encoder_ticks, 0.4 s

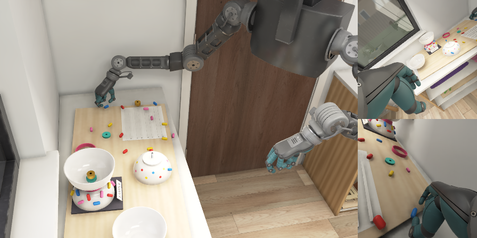R joints 6 29 45 62 45 -62 -53, 414 -697 24, 2 -1 -100, 99 -10 2, 21, tips 16 22 107, 17 72 108, 7 43 74, -10 40 66. L joints 32 51 -22 115 66 -79 -2, 518 242 313, 0 0 -100, -77 64 0, 40, tips 15 -19 125, 23 -74 125, 6 -74 125, -10 -40 66. Torso joints 457. Base. Camera 1408 492 1183, -62 -46 -63, -62 78 4
2113,2375,2563,2759,2560,1346,1444,21,16,22,107,17,72,108,7,43,74,-10,40,66,2410,2632,1793,3359,2804,1149,2022,40,15,-19,125,23,-74,125,6,-74,125,-10,-40,66,457,0,0,2048

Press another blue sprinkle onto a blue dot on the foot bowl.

2120,2372,2556,2732,2559,1371,1428,21,16,22,107,16,72,108,7,43,74,-10,40,66,2410,2632,1793,3359,2804,1149,2022,40,15,-19,124,23,-74,125,6,-75,125,-10,-40,66,457,0,0,2048
